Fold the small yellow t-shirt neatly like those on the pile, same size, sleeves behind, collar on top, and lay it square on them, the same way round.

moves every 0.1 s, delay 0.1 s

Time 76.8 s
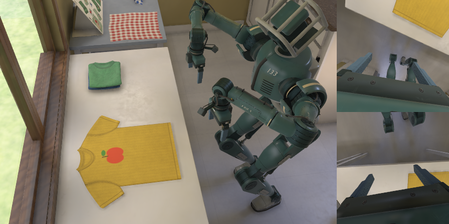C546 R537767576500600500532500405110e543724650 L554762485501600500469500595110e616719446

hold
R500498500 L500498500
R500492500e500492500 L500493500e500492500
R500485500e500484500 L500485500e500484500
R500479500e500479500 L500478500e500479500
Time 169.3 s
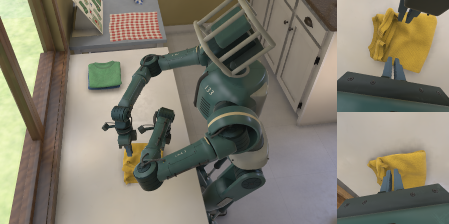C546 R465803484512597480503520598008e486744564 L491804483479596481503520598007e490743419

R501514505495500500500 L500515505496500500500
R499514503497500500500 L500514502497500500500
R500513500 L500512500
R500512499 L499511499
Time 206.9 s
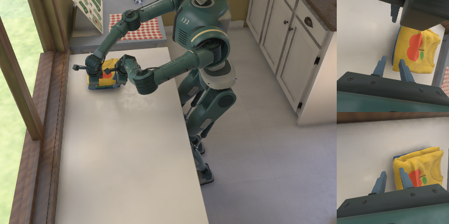C546 R408801595481593531485466593036e458732640 L434803599458587525485466593036e482728520

R501491494493500499500 L502491494494500499500
R501487495493500499500 L502488495494500499500
R501485496493500499500 L501486496493500499500e495484507
R501486497494500499500 L500485498493500499500e495483507
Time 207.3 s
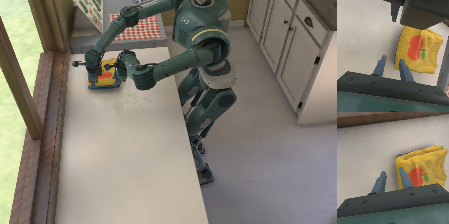C546 R408797593482596523484474595036e456730643 L434798597459589518485474595036e481725520

R501487500494500499497 L500486499493500499497e494484508
R500488501494500499500 L500487501494499499500
R500488503494500499500 L500488503494499499496
R500488506494500499500 L500488506494500499500
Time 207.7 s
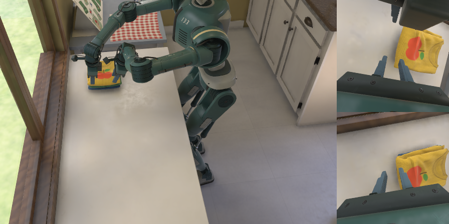C546 R409791593484598514484483597033e453727650 L434793597460591509484483597031e479718524

R500488508494500499497 L500488508495500499500
R499491507496500499500 L499490507496500499500
R499494505497500499500 L499494505497500499500
R500497502
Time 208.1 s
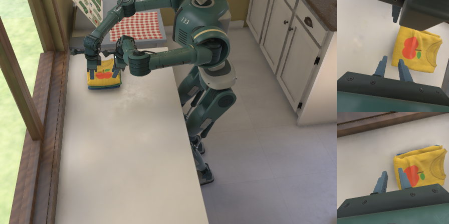C546 R408787595485599507484490598030e451725658 L434788600462592503484490598031e477714530

L500499501
hold
hold
R500502502500500500496 L499502502499500501496
R500505505500500500489 L499504504499500501488
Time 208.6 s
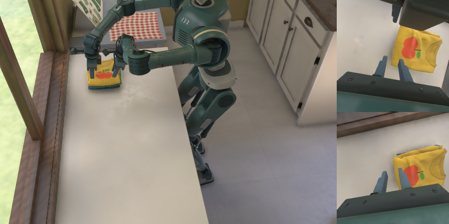C546 R408786596485599506484491598030e451724660 L434788600462592502484491598031e476714531

R500508508 L498507506499500501500
R500510509500500499491 L497509508500500502489
R500511509499500499500 L497510510499500503500
R500512510499500499489 L497511510499500503490
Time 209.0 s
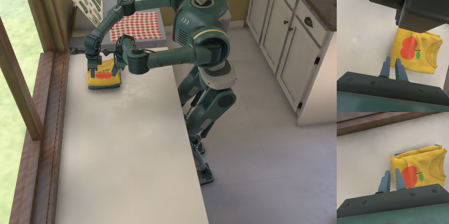C546 R408789599486599506484492598011e450726662 L433790602460592501484492598010e475716534

R500513510 L497511510499500503500
R499513509 L498512508499500503500
R499513508499500500500 L498513506e497505512
R499514507 L498513506499500500500
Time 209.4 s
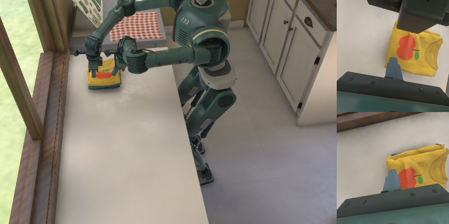C546 R408794602486599505484493598000e450728666 L432795606456590499484493598000e473719539

R500514505498500499500 L499513506498500500500
R500513504 L500513505
R500511505499500500500 L500512505499500500500
R499509505499500500500 L499509505499500500500
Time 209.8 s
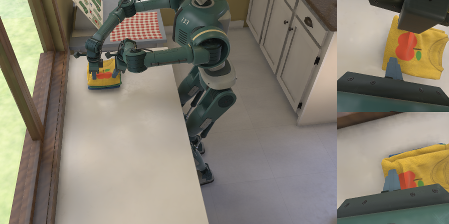C546 R408801605487599503484495599000e451732669 L431801609456590497484495599000e472723544

R499506507498500500500 L500506507498500499500
R499503508 L499503508
R499502510498500500500 L499502510499500500500
R499502510 L498501510499500500500
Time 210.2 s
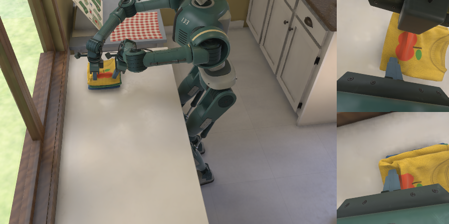C546 R407803608487599501484497599000e451733672 L431804612457590495484497599000e472724548

R498502512499500499500 L499501511499500500500
R498501512499500499500 L499501512499500500500
R498501512 L499501512499500500500
R499500512 L498500512
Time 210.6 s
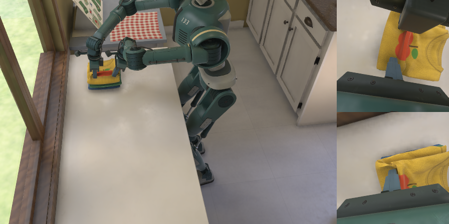C546 R407803612488599499484499599000e451733677 L430804616457590494484499599000e471725553

R499500512 L498500512501500500500
R498500512501500500500 L498500512e500499510
R498500512502500500500 L498499512501500500500
R499500513 L498499512501500500500
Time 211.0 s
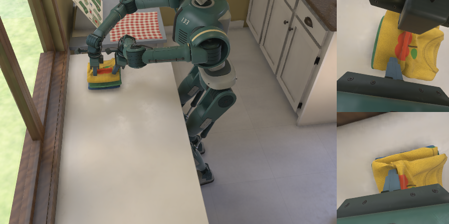C546 R406803617488599499484499599000e451733681 L430804621457590494484499599000e471726558

R499499513502500501500 L499500513502500500500
R498499513 L499499513502500501500
R498499512502500500500 L498499513503500501500
R498499513503500500500 L498499513503500501500
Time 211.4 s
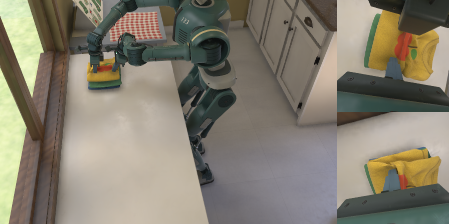C546 R405803623487599502484496599000e452732685 L429804627456590496484497599000e471727562

R498499513503500500500 L498499512503500500500
R498499512503500501500 L499499512503500500500
R498498510503500501500 L499498510503500501500
R499497508503500500500 L499497508503500501500
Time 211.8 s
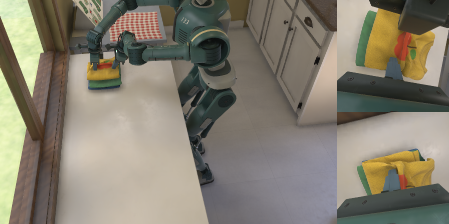C546 R404803628487599505484492598000e452731687 L428803632456590500483492598000e472728564

R500495506503500500500 L499495506503500500500
R500493504503500500500 L499493504503500500500
R500489503503500500500 L499489503503500501500
R499486502503500501500 L500486503503500501500e499490494
